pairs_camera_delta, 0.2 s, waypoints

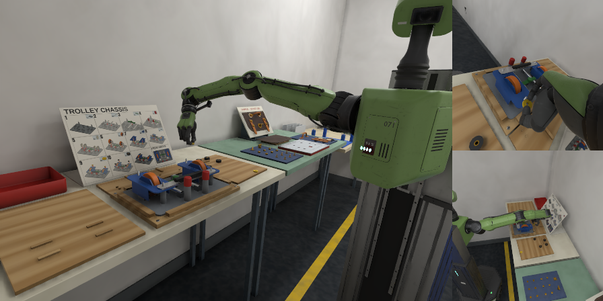R -144 -22 1018, 8 97 21, -19 22 -96, 7, tips 18 31 106, 18 62 108, 6 44 64, -10 42 57. Base. Camera 383, 6 -96 -26

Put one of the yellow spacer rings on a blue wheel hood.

position x=-10 y=+20 z=-35 rotation rx=+1.6 ry=-5.5 rz=+0.4 grip=-7 thumb thumb_x=+0 thumb_y=+2 thumb_z=-1 index index_x=+1 index_y=-5 index_z=-2 middle middle_x=+0 middle_y=+0 middle_z=+0 ring ring_x=+0 ring_y=-1 ring_z=+0 | base forward=+0 left=+0 turn_left=+0.0
